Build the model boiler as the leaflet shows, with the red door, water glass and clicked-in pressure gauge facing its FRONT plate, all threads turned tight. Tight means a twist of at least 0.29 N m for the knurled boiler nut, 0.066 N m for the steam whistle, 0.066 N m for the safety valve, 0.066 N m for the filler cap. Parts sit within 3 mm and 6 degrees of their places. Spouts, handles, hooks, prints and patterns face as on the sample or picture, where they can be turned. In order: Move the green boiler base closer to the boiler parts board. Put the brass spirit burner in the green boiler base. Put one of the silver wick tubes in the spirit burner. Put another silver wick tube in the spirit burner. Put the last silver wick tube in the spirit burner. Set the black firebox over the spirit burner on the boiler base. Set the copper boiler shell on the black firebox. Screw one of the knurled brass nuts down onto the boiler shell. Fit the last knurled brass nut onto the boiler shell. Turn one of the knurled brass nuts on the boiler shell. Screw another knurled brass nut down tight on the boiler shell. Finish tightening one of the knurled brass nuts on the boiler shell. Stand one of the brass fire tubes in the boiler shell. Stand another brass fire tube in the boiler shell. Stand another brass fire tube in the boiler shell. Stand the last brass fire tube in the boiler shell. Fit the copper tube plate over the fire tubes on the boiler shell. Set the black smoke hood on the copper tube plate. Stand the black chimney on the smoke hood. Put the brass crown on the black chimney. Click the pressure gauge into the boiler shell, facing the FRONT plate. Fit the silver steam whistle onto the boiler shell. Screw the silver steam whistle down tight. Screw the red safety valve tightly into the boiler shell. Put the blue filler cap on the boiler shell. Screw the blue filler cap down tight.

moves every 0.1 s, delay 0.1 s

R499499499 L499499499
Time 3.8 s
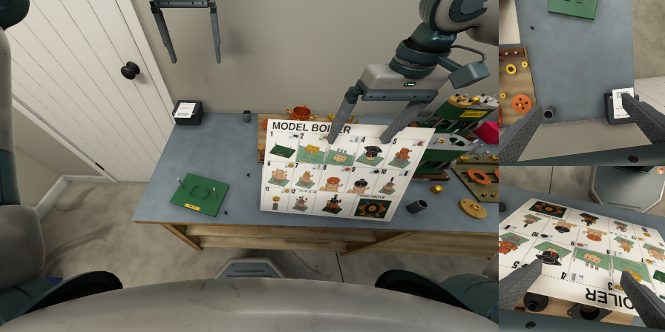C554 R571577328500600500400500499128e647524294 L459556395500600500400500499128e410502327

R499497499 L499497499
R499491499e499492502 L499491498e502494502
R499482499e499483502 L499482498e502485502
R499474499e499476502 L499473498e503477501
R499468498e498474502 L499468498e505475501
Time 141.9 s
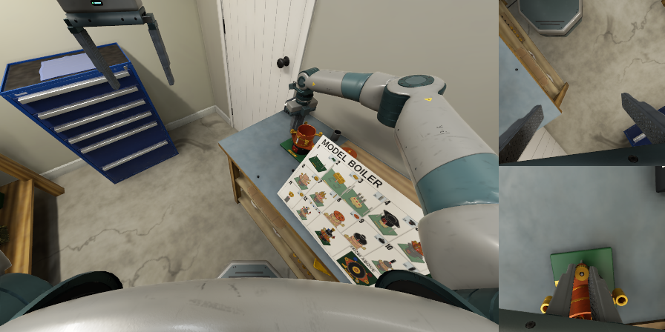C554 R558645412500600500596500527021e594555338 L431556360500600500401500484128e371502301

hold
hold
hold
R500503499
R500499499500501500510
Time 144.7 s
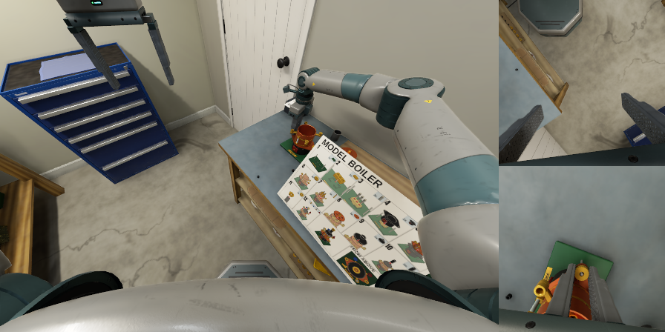C554 R558645412500600500572500569021e595557338 L431556360500600500401500484128e371502301

R500508498500548500500
R500508498500535500500
hold
hold
R500508498
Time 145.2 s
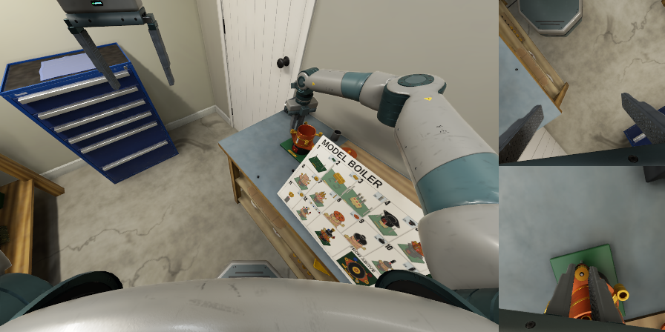C554 R558645412500600500598500520022e594555338 L431556360500600500401500484128e371502301

hold
hold
R500503498
R500499498500503501510
R500498498500503501508
hold
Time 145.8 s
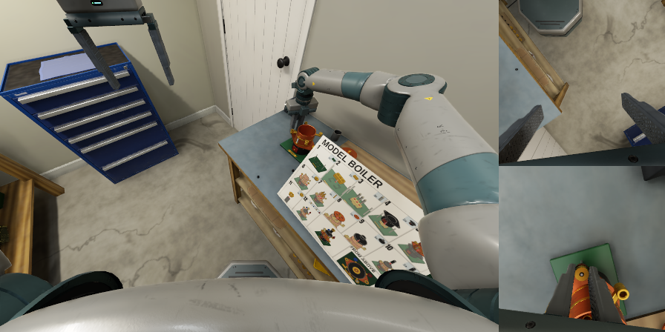C554 R558645412500600500598500518021e594555338 L431556359500600500401500484128e371502301

hold
hold
hold
hold
hold
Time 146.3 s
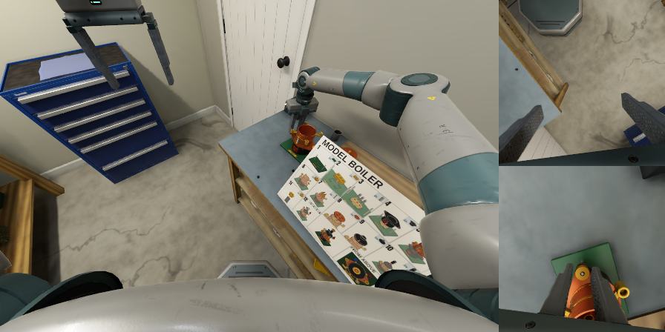C554 R558645411500600500599500516029e595554337 L431556359500600500401500484128e371501300

hold
hold
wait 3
R501490499
R501479499
R500463498
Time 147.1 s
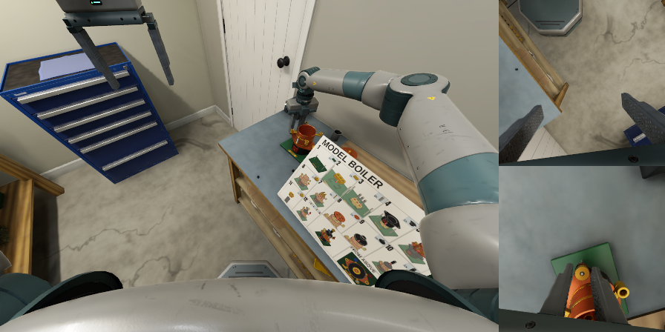C554 R558645411500600500599500516029e595554337 L431556359500600500401500484128e371501300

R501453497500499500500
R503453494500497500500
R507462490500494500500
R512476483500490500500
R516488476500486500503
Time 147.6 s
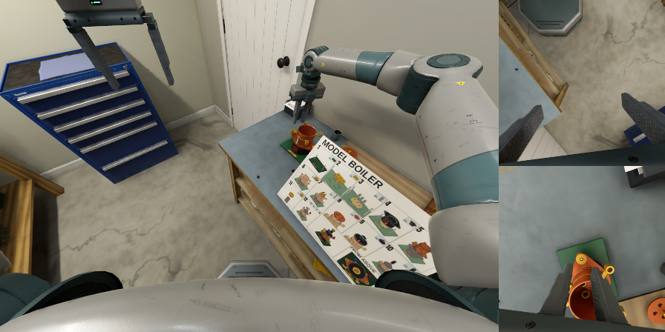C554 R559626410500600500598500519029e600544336 L431556359500600500401500484128e371501300

R521496471500483500500
R523500467500480500500
R524500466499479500500
R523500466499479500500
R522502467499480500500
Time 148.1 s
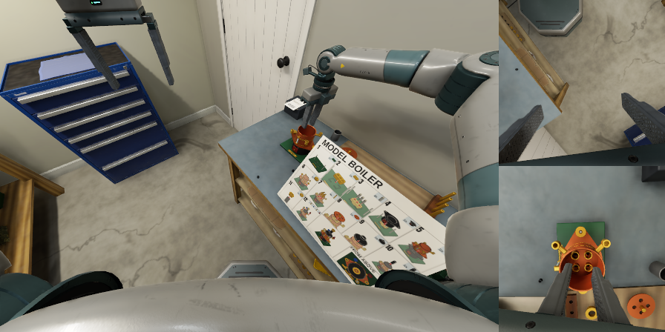C554 R568624398500600501589500545032e616540327 L431556359500600500401500484128e371502300

R521505469500482500500
R517513475500485500500e520503485
R513523481499489500500
R507537488499493500500
R503546494
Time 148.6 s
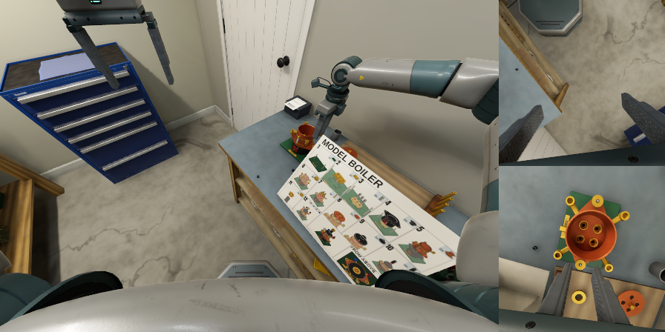C554 R577628386500600501574499567032e628541319 L431556359500600500401500484128e371501301

R501543497
R500532499
R500517499
hold
hold
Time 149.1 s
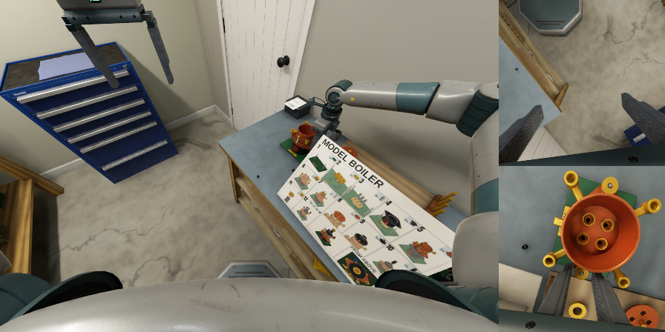C554 R578644384500600500572500569032e627549320 L431556359500600500401500484128e371501300

hold
hold
R500499499500480500500
R500499499500463500467
R500499499500466500500
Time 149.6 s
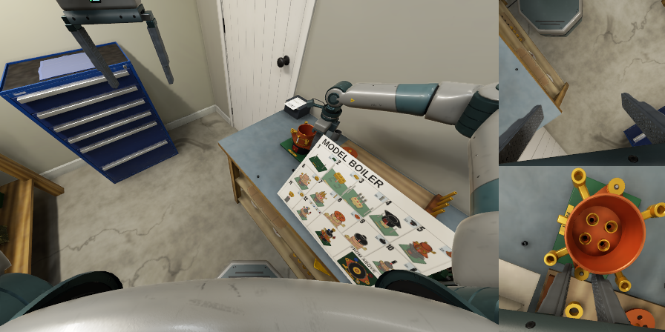C554 R578645384500600500567500574032e627550320 L431556359500600500401500484128e371501300

hold
hold
R500500499
R500503499
R500507499500502500500
R500508499500518500500e495502504
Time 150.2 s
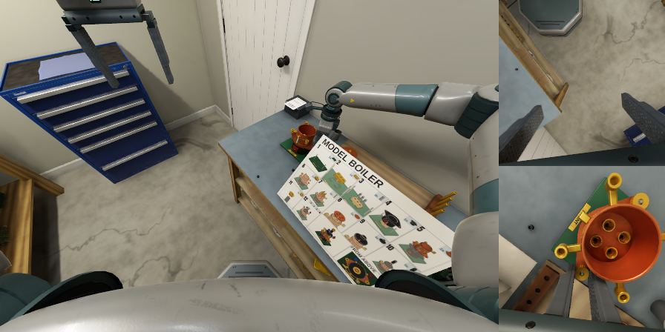C554 R578645384500600500543500590021e628550320 L431556359500600500401500484128e371501300

R500508499500537500500
R500508499500551500500
R500508499500555500500
R500508499500557500500
R500508499500554500500
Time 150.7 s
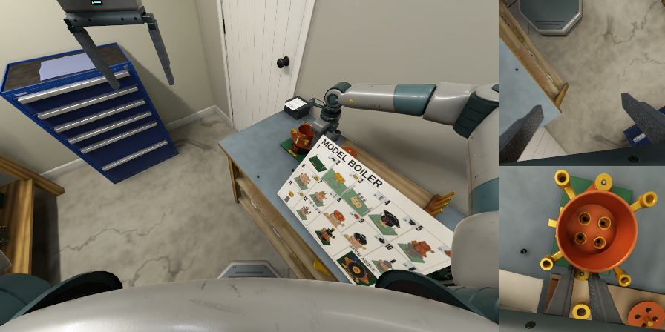C554 R578645385500600500582500557021e627550321 L431556360500600500401500484128e371502301

R500508499500538501500
R500508499500520501500
hold
hold
hold
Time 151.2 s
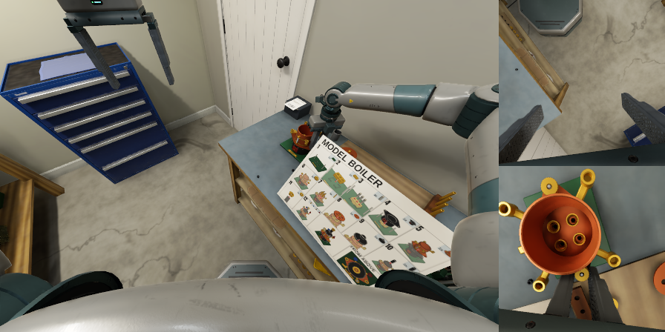C554 R578645385500600500599500513021e627551321 L431556360500600500401500484128e371502301

R500503498e498498502
R500500498500503500510e499497500
R500499498500503500504
hold
hold
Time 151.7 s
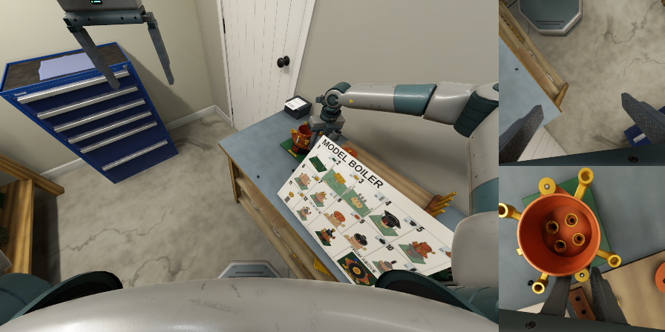C554 R577646384500600500599500511025e627550320 L431556359500600500401500484128e371501300

R500497498500497500500
R500498499500478500500
R500499500500457500500
R500500500500442500500
R500500499500441500500
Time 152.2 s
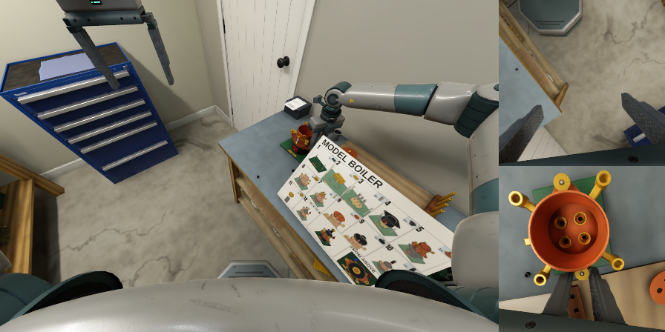C554 R578645384500600500594500534025e627550320 L431556359500600500401500484128e371501300

R500499499500459500500e498500502
hold
hold
R500499499500499500474
hold
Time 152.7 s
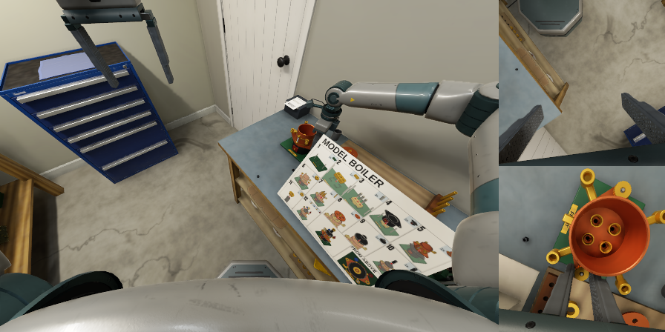C554 R578644384500600500562500579025e627549320 L431555359500600500401500484128e371501300

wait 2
R500500499
R500504499
R500507499500503500500
R500508499500516500500
R500508499500532500500
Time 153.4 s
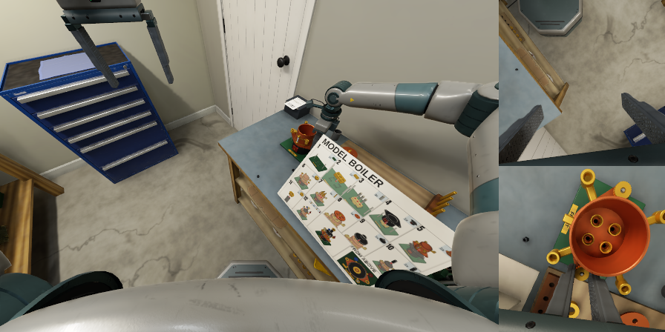C554 R578644385500600500562500579021e627549321 L431555359500600500401500484128e371501301

R500508499500543501500
R501508498500545501500
R501508498500533501500
hold
hold
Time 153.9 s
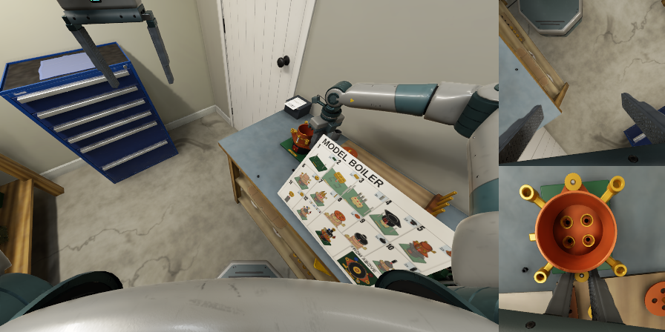C554 R578645385500600501594500535022e627550321 L431555360500600500401500484128e371501301

R501507497499503500500
hold
R501506497
R501503497
R501500497499501500510
R501499497499501500508
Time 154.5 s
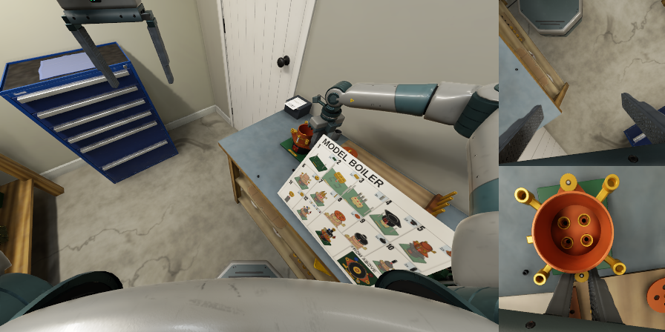C554 R578645385500600501594500533021e627550321 L431555360500600500401500484128e371501301

hold
hold
hold
hold
hold
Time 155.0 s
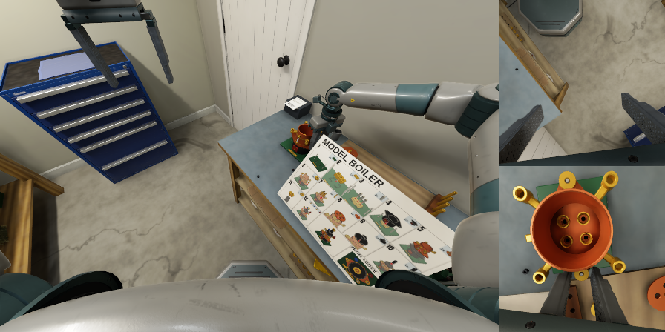C554 R578645384500600500595500532029e627550320 L431555359500600500401500484128e371501300

R500489499
R500476499e500487500
R501459498e502478498
R503449496500501500500e504475496
R507453492500503500500e508479492
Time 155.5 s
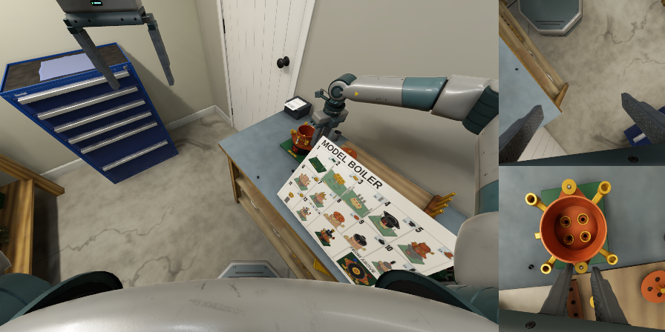C554 R578639384500600500595500532029e628547319 L431556359500600500401500484128e371502300

R514464488500505500500e513483487
R525482479499508500500
R535494471499511500500
R546501461498514500500
R554503455498517501497
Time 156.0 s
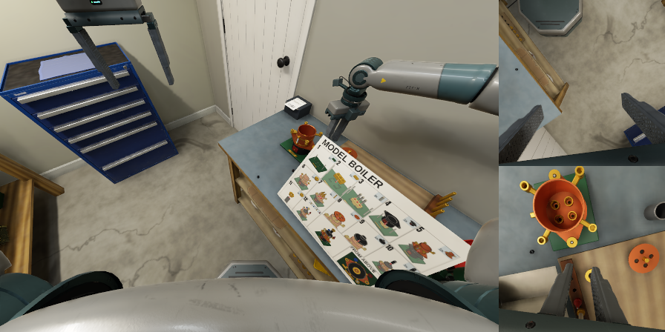C554 R588625376500600500598500521029e637539311 L431556359500600500401500484128e371501300

R559505451498518501500
R560506450498519501500
R559506450498519500500
R559506450498519500500e530509441
R559506450498519500500e525508442
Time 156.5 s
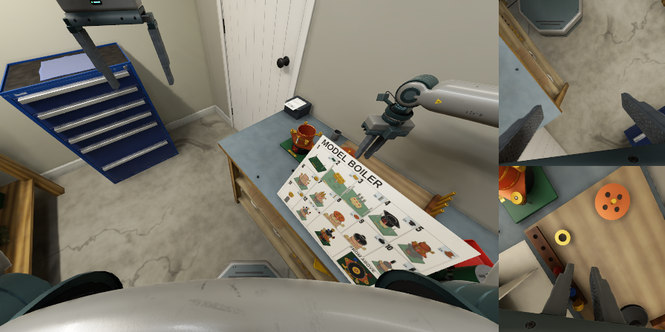C554 R615627354498600498600502492026e656543285 L431556359500600500401500484128e370502301

R559506450498519501500
R559506451498519501500
R559506450497518500497
R559506450497518500500
R558506451497519500500
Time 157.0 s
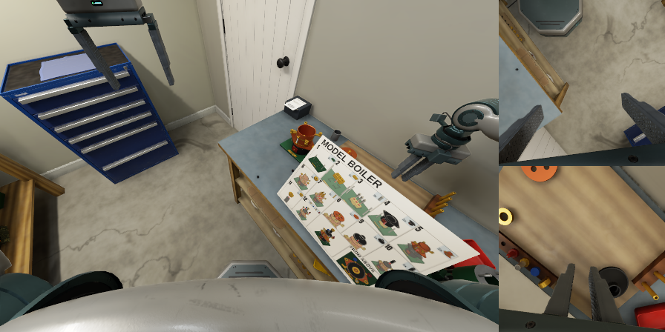C554 R640631334495600496594503465023e666548256 L431556360500600500401500484128e370502301

R558506451497519500500
R557506452497518499500e500512454
R549505458498516499500
R539505466498513499500
R526508478499508499500
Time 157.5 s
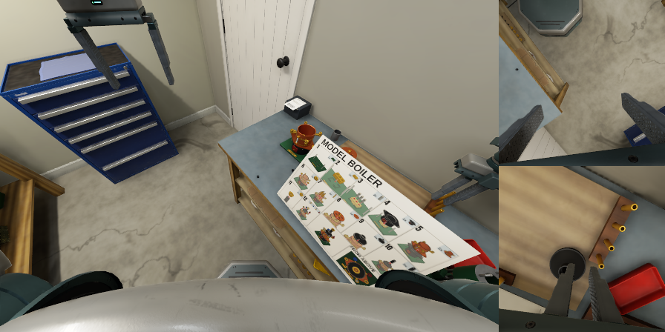C554 R666633313493600493580501440023e668553233 L431556360500600500401500484128e370502301

R514510487499504499500
R505508494
hold
R500500499500500500500
hold
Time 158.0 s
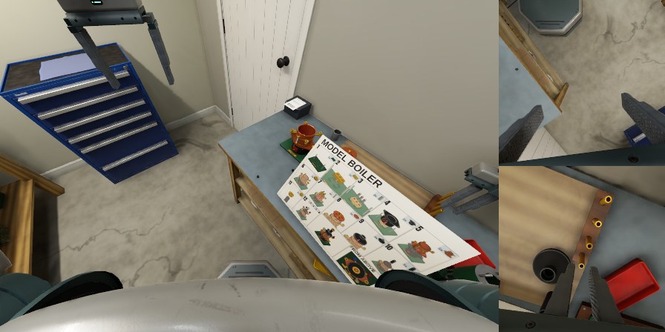C554 R673637307493599493575500434023e667554228 L431556360500600500401500484128e370502301

hold
hold
hold
R498498500
hold
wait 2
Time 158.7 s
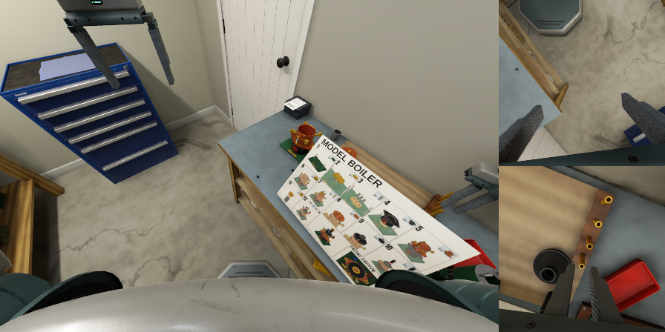C554 R673637307493599493575500434023e667554228 L431556360500600500401500484128e370502301

R499504499
R499509499
R499515500
R499516500
R499516499
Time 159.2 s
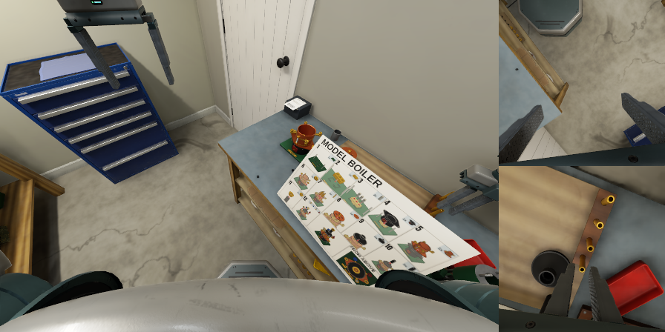C554 R673641307493599493575500434023e667554229 L431556360500600500401500484128e370502301

R499512499
R499507499
hold
hold
R499499499500500500495
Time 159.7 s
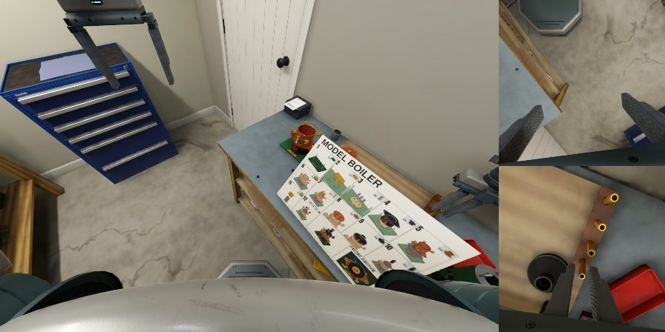C554 R673646307493599493575500434023e668554231 L431556360500600500401500484128e370502301

hold
R499499499500500500495
hold
R499498499500500500496
hold
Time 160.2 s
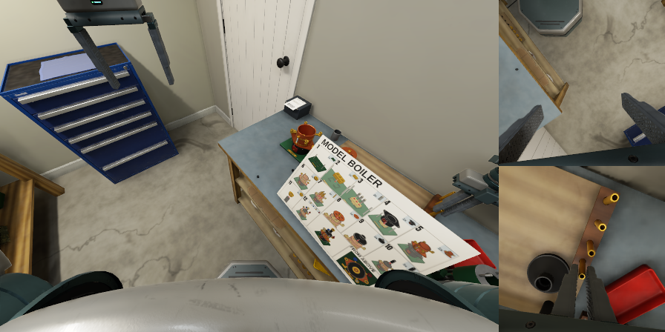C554 R673646307493599492575500434013e668554231 L431556360500600500401500484128e370502301

R499498499500500500497
hold
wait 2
R499490499
R499479499
R499463500e499503493
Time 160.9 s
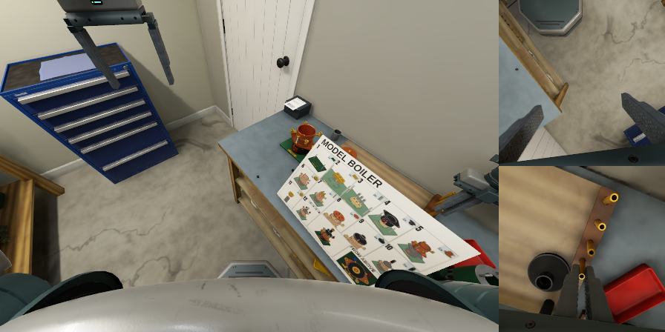C554 R673645307493599492575500434010e668554231 L431556360500600500401500484128e370502301

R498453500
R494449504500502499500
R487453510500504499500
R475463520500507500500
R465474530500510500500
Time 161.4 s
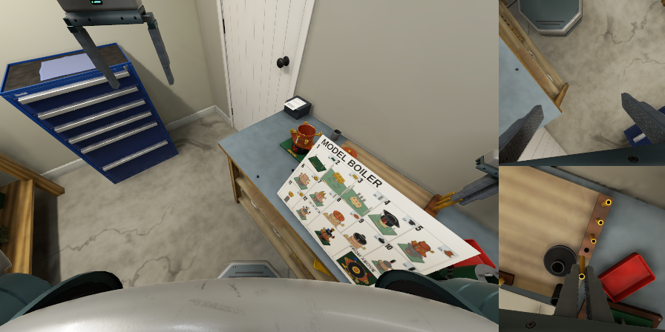C554 R670624310493600493573500431010e667554229 L431556360500600500401500484128e370502301

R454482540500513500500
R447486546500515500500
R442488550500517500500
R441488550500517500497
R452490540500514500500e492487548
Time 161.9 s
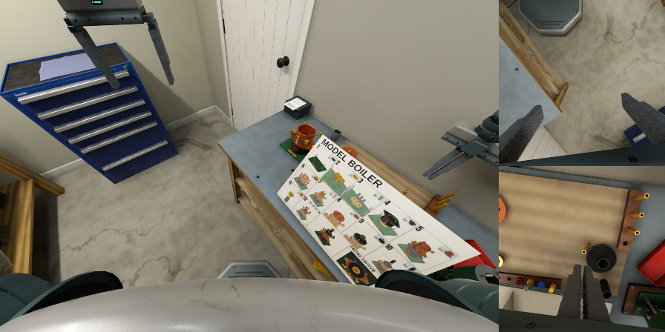C554 R648617329493600495555500417004e667549246 L431556360500600500401500484128e371502301

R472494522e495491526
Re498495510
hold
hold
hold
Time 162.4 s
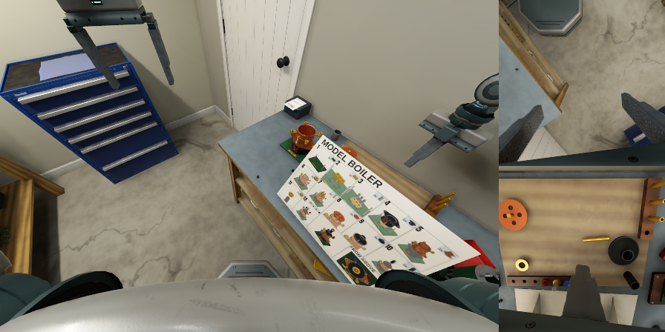C554 R639615337492600495547500412000e666546258 L431556359500600500401500484128e371502301

hold
R499502500499495499500
R499505499498490497507
R500510499496483495500
R500513500494477494504
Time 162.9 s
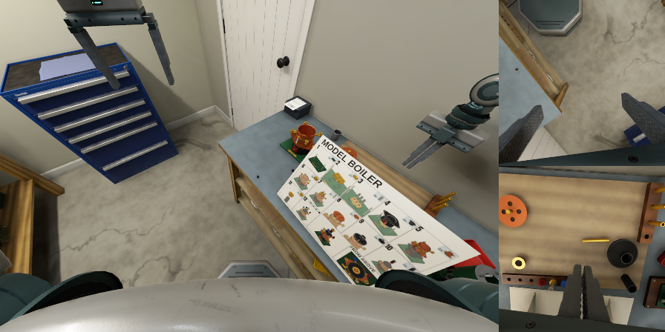C554 R639617338494600493554497416004e665546259 L431556360500600500401500484128e370502301

R500516500492473494500
R500517501491471495503
R501517500489471495500
R501517500489471496503 L499499498
R500517500488471497500e487498533
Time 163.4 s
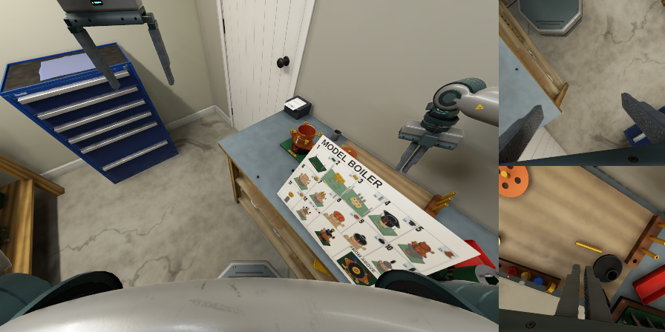C554 R640625338509598480583482448011e662545271 L431556360500600500401500484128e371502301

R500516501488471498503
R500516501487472498500
R501516500486473499503
R500516500484473500500
R501516501484473500500
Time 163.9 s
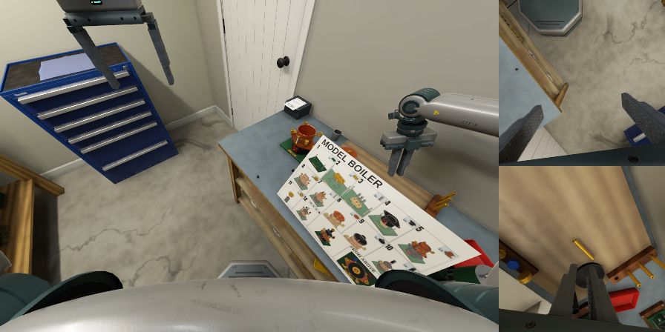C554 R640632338522592468596474490017e656546284 L431556359500600500401500484128e371501301

R500516501483474501500
R500515501483475502505
R500515500481475503500
R500515501481476504500
R500515501481477504500
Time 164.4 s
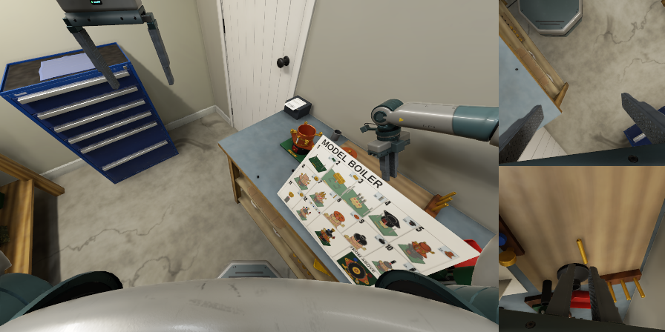C554 R641641339537581454590482541022e648550298 L431556359500600500401500484128e371501301

R500515500482480504503e477510527
R501516498486484503500
R503519496490489502500
R505522494495494501500
R506521493498498501500
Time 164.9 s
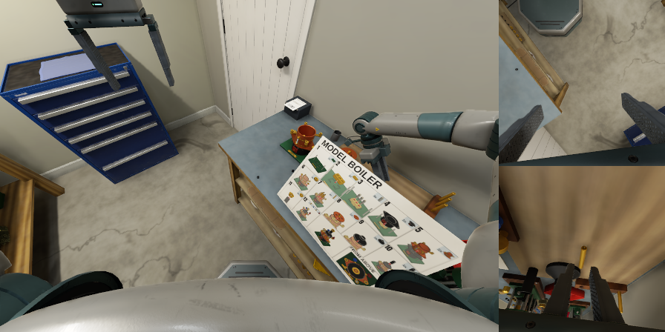C554 R642650339546571447576499565025e640555308 L431557359500600500401500484128e370502300

R505514494
hold
hold
hold
R500504498
R502509497
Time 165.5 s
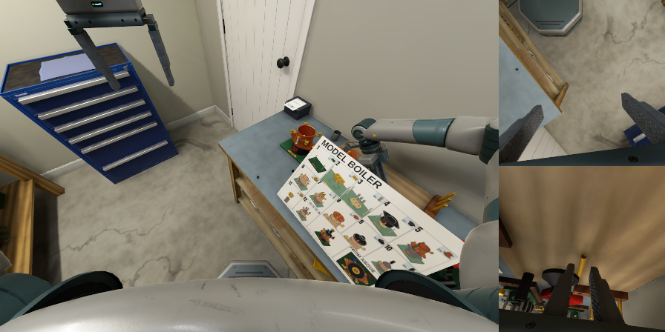C554 R643655337546571447576500565025e639559308 L431557359500600500401500484128e370502301

R503512495
R503512495
R501508496
R500503498
hold
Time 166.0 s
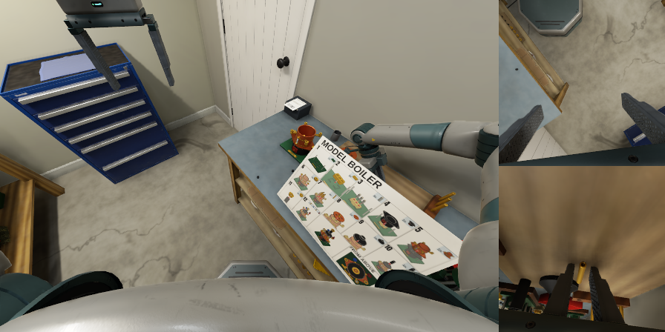C554 R644660336546571446576500565025e639562308 L431557359500600500401500484128e370502301

R500499499500499500494
hold
R500499499500500500494
hold
R499499499500500500496
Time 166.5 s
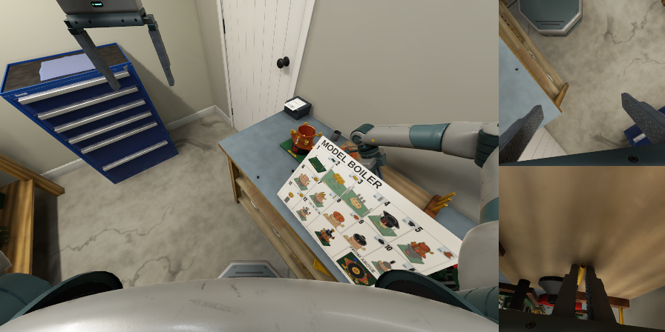C554 R644660336547571447575500566013e639562308 L431557359500600500401500484128e370502301

hold
R499499499500500500497
hold
R500499499500500500497
R500499499500500500497
R500499499500500500497
hold
R499499499500500500497
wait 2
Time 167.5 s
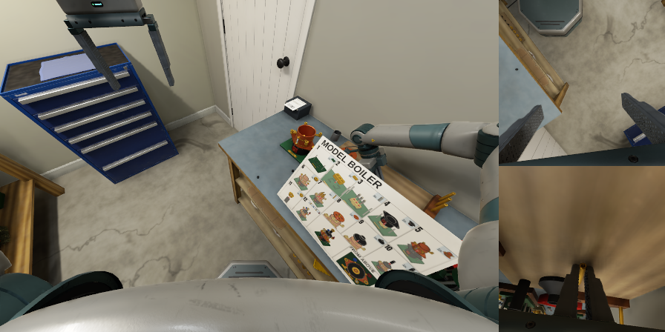C554 R644660336546571446575500566010e639562308 L431557359500600500401500484128e370502301

hold
R500499499
R500499498
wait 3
R500489500501500500500
R498478501501500501500
R491470506502499505500
R482469512503498509500
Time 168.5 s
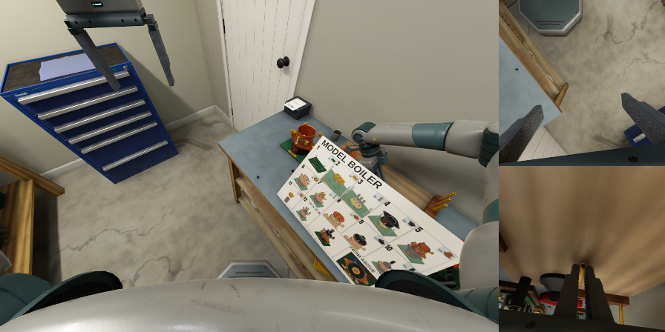C554 R644657336546571447575500566010e640560307 L431557359500600500401500484128e370502300

R470471521506497516500
R461474529509496521500
R454475534510495524500
R452475536511495525500
R451474536512494525500e502489499
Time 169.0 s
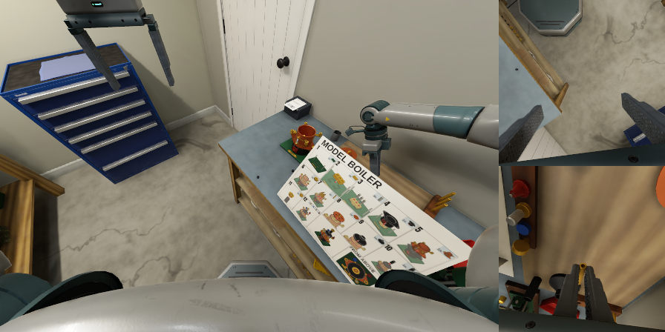C554 R633646345531584456571510570010e644552304 L431557359500600500401500484128e370502301

R450473537513494525500e501490498
R450472537514493525500e500494501
R450472537514493525500e500498500
R450471537515494524500e499498501
R450471537515494524500
